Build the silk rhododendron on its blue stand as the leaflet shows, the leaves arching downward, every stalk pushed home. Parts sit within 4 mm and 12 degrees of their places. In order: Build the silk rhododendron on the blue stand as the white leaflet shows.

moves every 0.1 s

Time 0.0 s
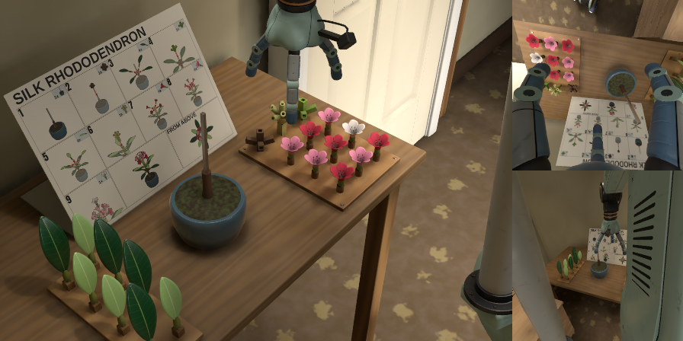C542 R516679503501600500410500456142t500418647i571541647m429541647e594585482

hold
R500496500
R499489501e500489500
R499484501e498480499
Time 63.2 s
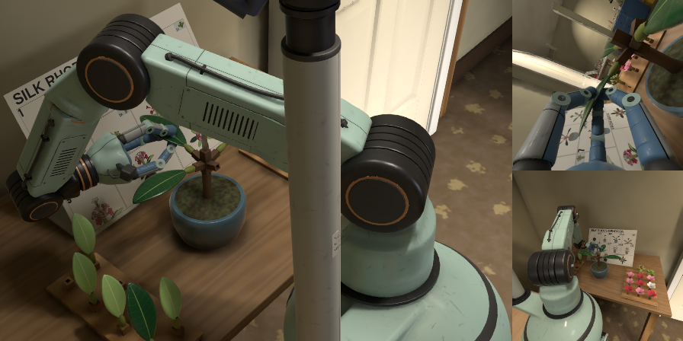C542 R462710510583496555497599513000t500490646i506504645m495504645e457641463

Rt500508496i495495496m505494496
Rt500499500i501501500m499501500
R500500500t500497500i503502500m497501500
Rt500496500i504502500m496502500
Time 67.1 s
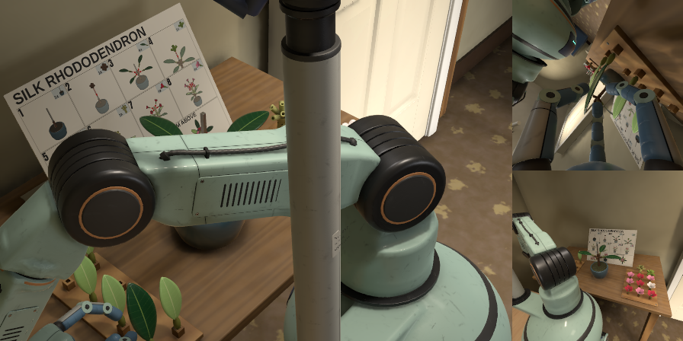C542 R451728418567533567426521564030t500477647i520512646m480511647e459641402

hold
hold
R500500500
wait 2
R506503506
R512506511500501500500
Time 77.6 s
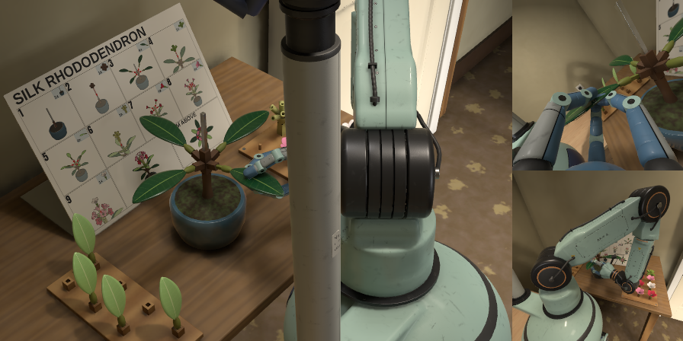C542 R498707481412491452476593527000t500491646i499506641m491502646e548626521

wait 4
Rt501526481m526489481
hold
hold
R497503503501499501500
R494505506502499502500
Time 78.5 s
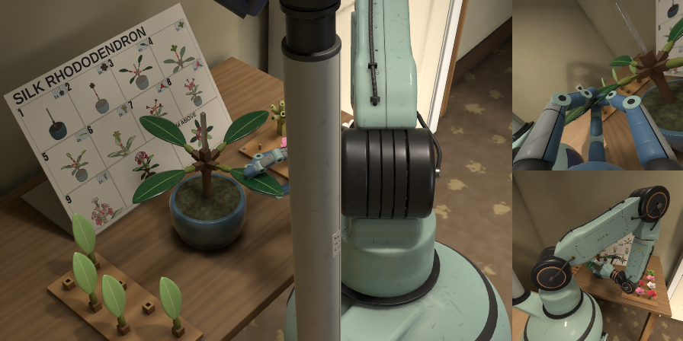C542 R498707481413491452475593528000t500492646i499507641m491502646e547627521

R493506507502499502500
R495505505502500502500
R498503502502500502500t501526481m527490481
Rt501521487i488489489m521492487
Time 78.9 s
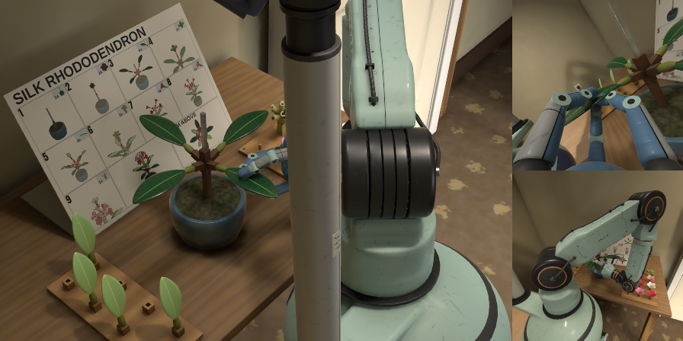C542 R496709483413490451472591530000t500492646i499507641m491502646e544629522

Rt500507496i496496497m508497496
Rt500499500i501500500m499500500
Rt500497500i503501500m498501500
Rt500496499i505502500m497503499
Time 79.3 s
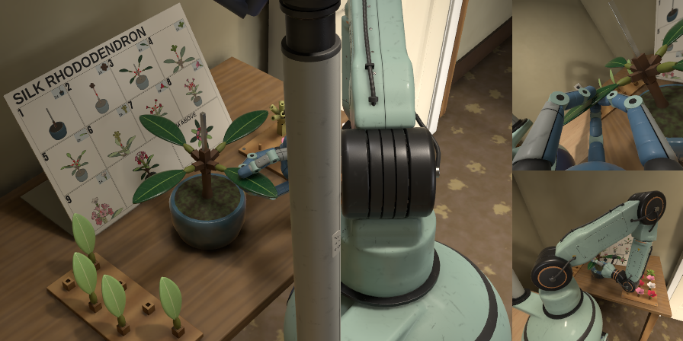C542 R496710483413490451472591530006t500488646i500508641m488503646e544629522

Rt500483499i519507504m488509500
Rt500479499i526511505m485512500
Rt500484501i524508505m487510501
Rt500494501i514503503
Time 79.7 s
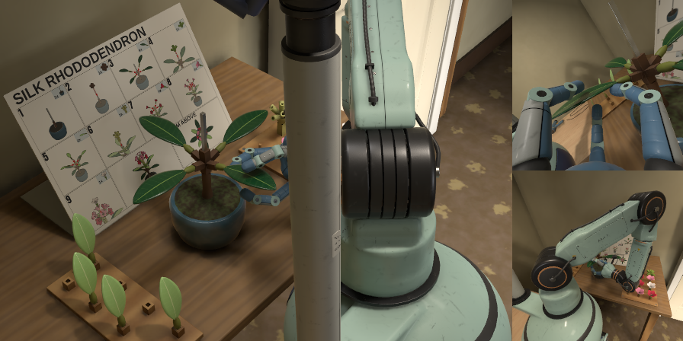C542 R496710483413490451472591530044t500468646i523518645m474514646e544629522

Ri508500502
Ri507499501m499501500
Ri508498501
Ri508498501
Ri508497501
Ri508497501
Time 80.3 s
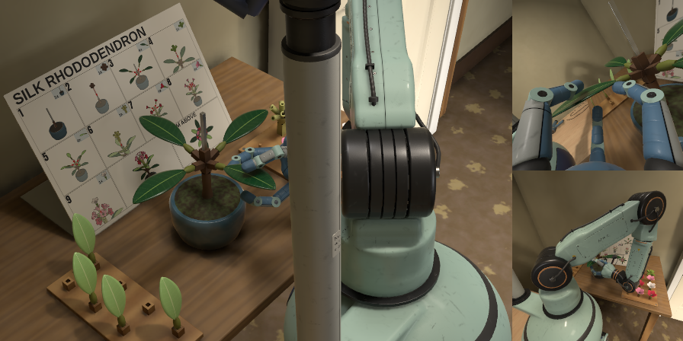C542 R496710483413490451472591530048t500468647i527518646m473515647e544629522

Ri508496501
hold
Ri508496501
hold
